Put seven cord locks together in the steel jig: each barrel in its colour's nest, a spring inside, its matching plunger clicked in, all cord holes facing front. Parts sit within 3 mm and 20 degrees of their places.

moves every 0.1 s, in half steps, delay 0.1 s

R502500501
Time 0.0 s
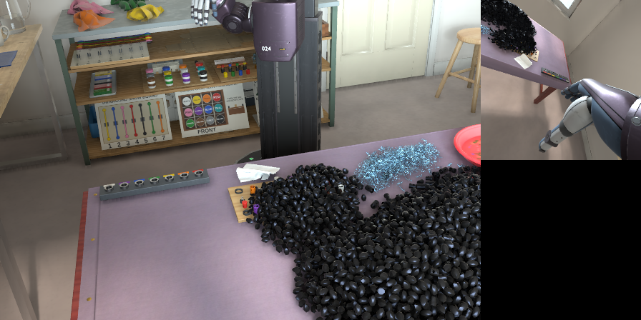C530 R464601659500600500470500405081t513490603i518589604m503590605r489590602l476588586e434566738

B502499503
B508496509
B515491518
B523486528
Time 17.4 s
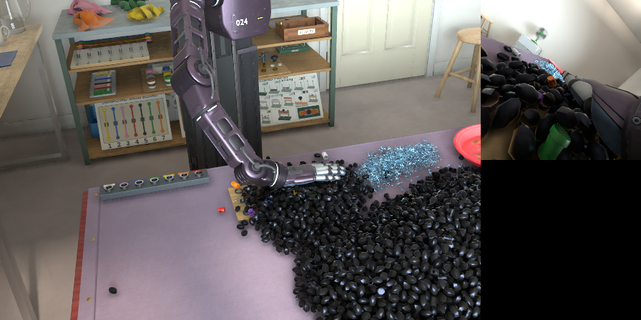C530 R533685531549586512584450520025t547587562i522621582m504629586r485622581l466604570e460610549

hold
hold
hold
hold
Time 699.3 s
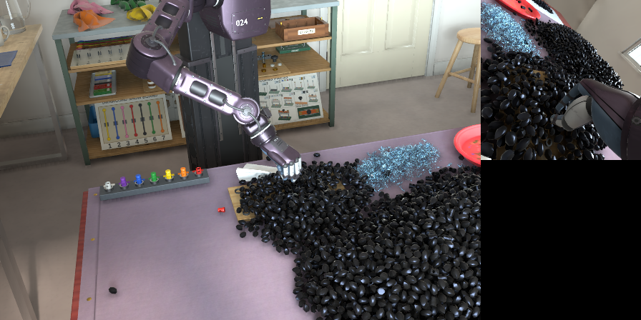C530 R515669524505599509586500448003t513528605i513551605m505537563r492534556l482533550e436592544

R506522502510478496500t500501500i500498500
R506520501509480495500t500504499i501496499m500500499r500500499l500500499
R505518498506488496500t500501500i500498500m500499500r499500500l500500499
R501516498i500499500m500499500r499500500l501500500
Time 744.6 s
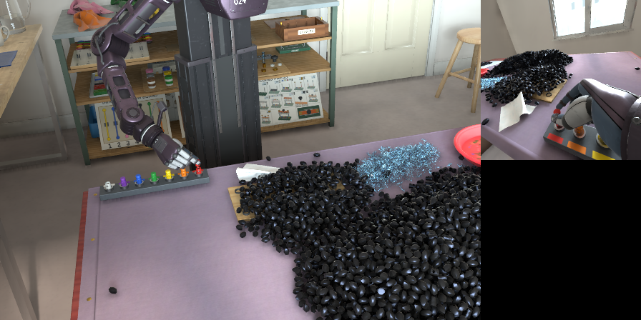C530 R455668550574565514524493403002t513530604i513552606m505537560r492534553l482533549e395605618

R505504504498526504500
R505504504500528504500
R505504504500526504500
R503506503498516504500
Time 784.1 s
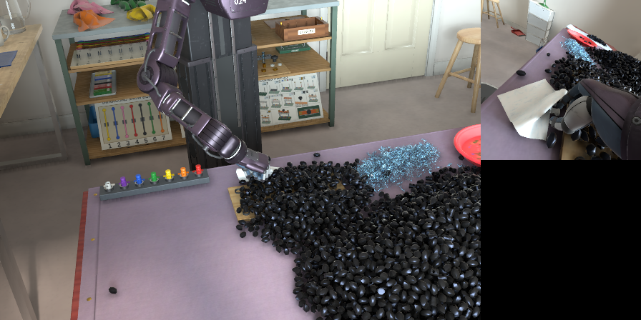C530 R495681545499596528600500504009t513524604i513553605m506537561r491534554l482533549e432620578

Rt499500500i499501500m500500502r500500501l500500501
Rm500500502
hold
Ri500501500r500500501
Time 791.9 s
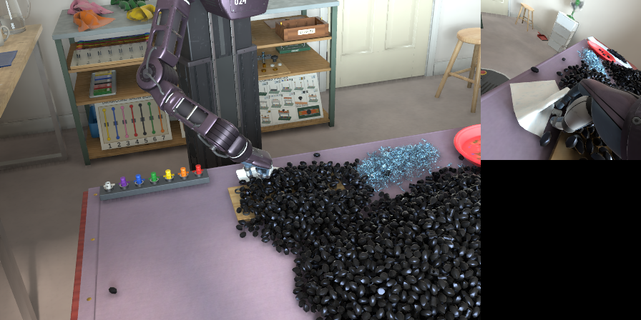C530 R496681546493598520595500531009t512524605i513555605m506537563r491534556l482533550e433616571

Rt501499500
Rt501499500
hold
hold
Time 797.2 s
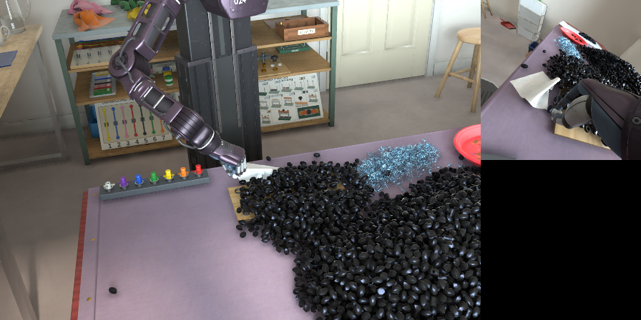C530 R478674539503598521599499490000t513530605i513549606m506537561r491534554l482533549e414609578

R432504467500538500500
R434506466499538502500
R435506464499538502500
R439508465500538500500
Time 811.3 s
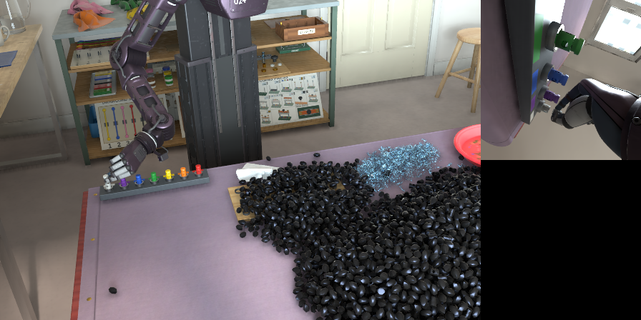C530 R399670537410539481519496402000t513530605i513549606m506537561r491534554l482533549e405616618

hold
hold
hold
hold
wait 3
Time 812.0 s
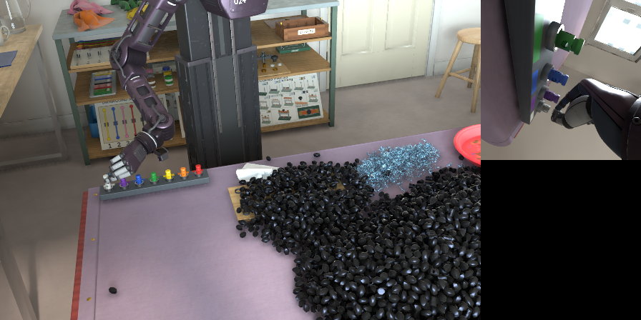C530 R399670537410539481519496402000t513530605i513549606m506537561r491534554l482533549e405616618

hold
hold
hold
hold
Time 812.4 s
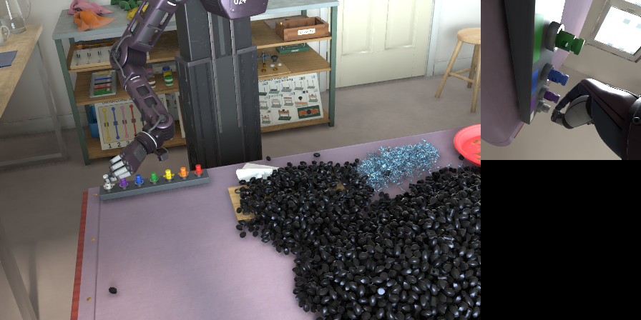C530 R399670537410539481519496402000t513530605i513549606m506537561r491534554l482533549e405616618

hold
hold
hold
hold
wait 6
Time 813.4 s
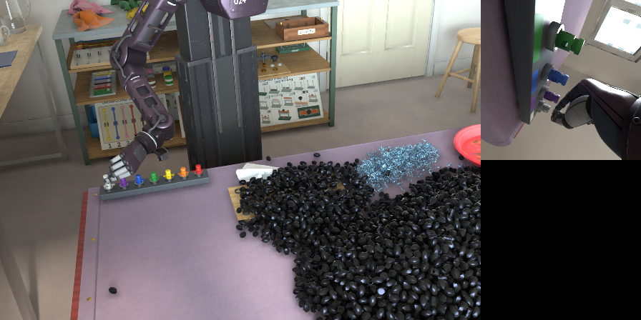C530 R399670537410539481519496402000t513530605i513549606m506537560r491534554l482533549e405616618

hold
hold
hold
hold
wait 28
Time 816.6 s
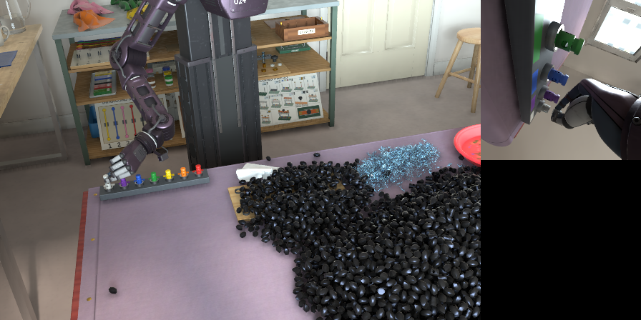C530 R399670537410539481519496402000t513530605i513549606m506537560r491534554l482533549e405616618

hold
hold
hold
hold
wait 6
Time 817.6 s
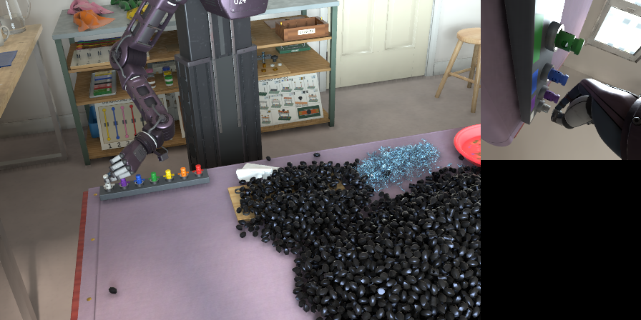C530 R399670537410539481519496402000t513530605i513549606m506537561r491534554l482533549e405616618

hold
hold
hold
hold
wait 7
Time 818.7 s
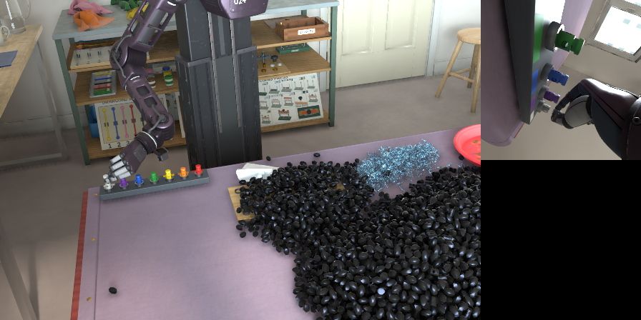C530 R399670537410539481519496402000t513530605i513549606m506537561r491534554l482533549e405616618

hold
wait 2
R499502497497506501500
R500506496497512503500e527520498
R502508496
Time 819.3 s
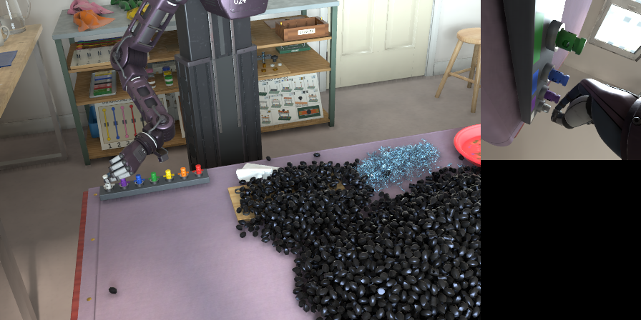C530 R398671537409538484515495401000t513530605i513549606m506537561r491534554l482533549e408618617

R503506499e521516507
R502504501
R500502500
R503502499
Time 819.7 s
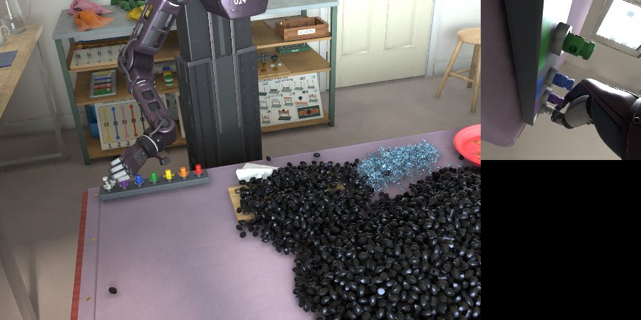C530 R399672537409538485513494401000t513530605i513549606m506537561r491534554l482533549e410620618

R503504499
hold
R502502501
hold
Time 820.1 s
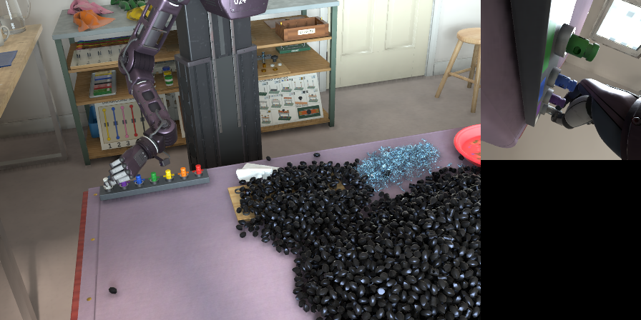C530 R399672537409538485514494401000t512530605i513549606m506537560r491534554l482533549e411620618

hold
hold
hold
hold
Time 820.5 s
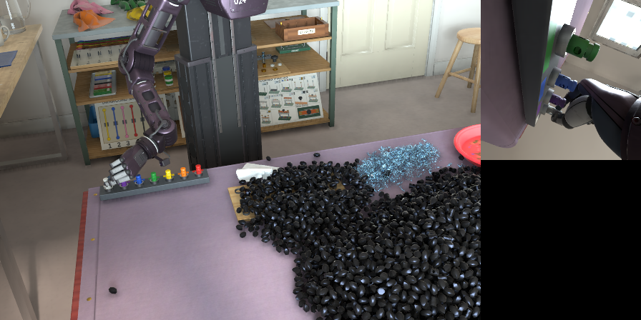C530 R399672537409538485514494401000t512530605i513549606m506537560r491534554l482533549e411620618

hold
hold
hold
hold
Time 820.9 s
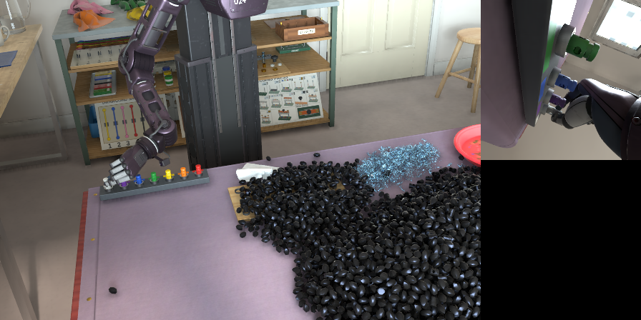C530 R399672537409538485514494401000t512530605i513549606m506537561r491534554l482533549e411620618

hold
hold
hold
hold
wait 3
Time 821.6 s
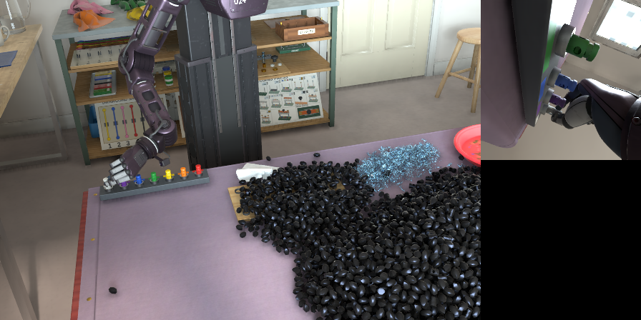C530 R399672537409538485514494401000t512530605i513549606m506537561r491534554l482533549e411620618

hold
hold
hold
hold
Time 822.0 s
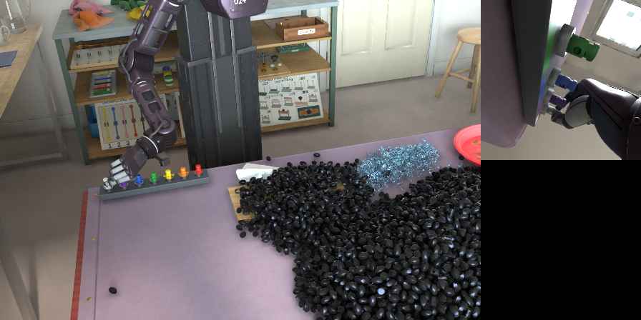C530 R399672537409538485514494401000t512530605i513549606m506537561r491534554l482533549e411620618

hold
hold
hold
hold
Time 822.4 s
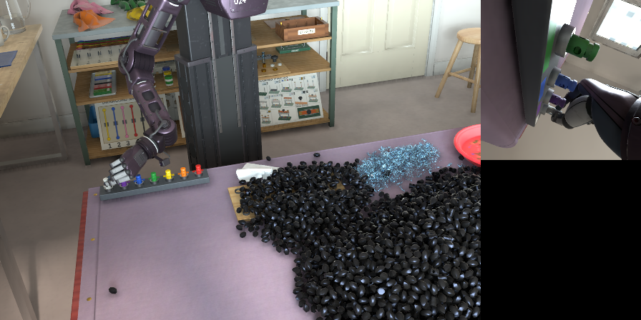C530 R399672537409538485514494401000t512530605i513549606m506537561r491534554l482533549e411620618

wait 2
Rt501503499i500497499l500500499
Rt500501500i500499500l500500499
Rt500498500i500502500l500500501
Rt500496500i500504500l500500501
Rt500493500i499508499
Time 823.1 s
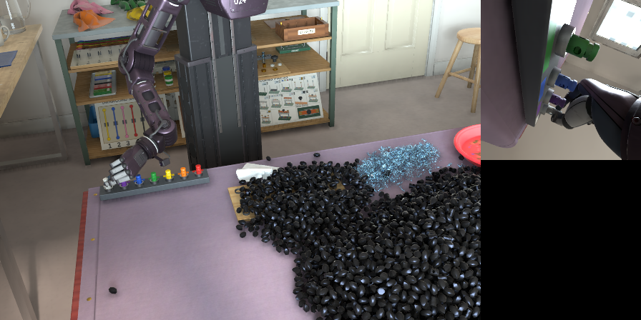C530 R399672537409538485514494401003t512529605i513551607m506537561r491534554l482533549e411620618

Rt500495500i499505499m500500501r500500501
Rt500498500
Ri500499500r500500502l501500501
Ri500499500m500500501
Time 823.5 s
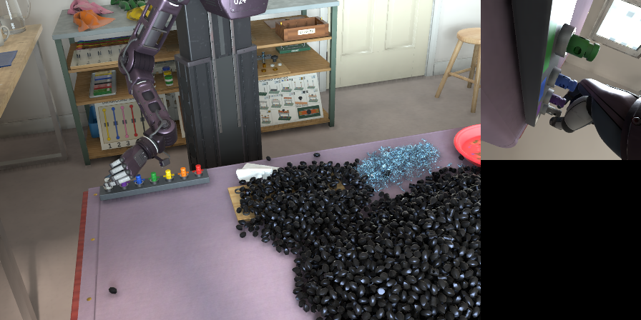C530 R399672537409538485514494401009t512524605i513555606m506537562r491534556l482533550e411620618

hold
hold
hold
hold
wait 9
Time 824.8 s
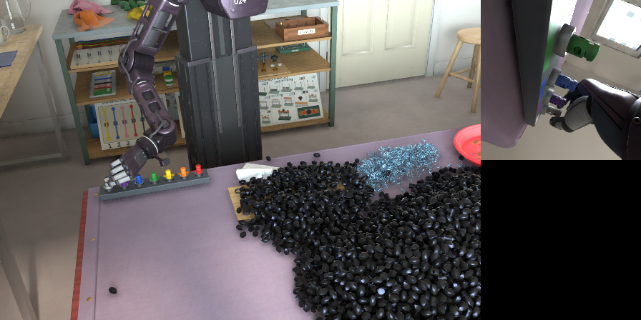C530 R399672537409538485514494401009t512524605i513555606m506537562r491534556l482533550e411620618

hold
hold
hold
hold
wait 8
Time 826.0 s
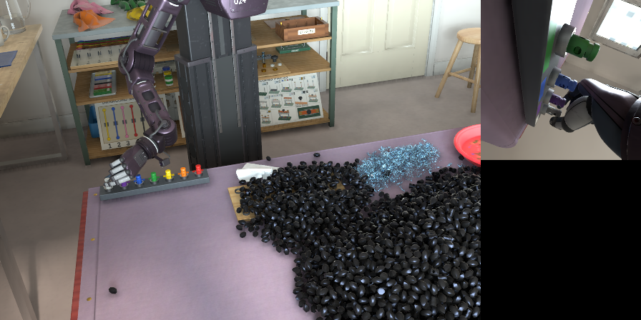C530 R399672537409538485514494401009t512524605i513555606m506537562r491534556l482533550e411620618

hold
hold
hold
hold
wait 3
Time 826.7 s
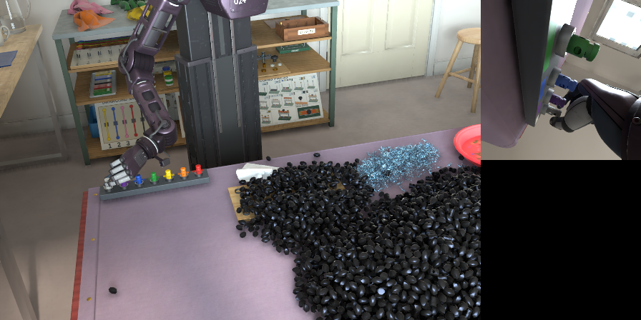C530 R399672537409538485514494401009t512524605i513555606m506537562r491534556l482533550e411620618

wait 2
R502480501
R502462501501500498500
R499466502504498486500
R497484503507496473500
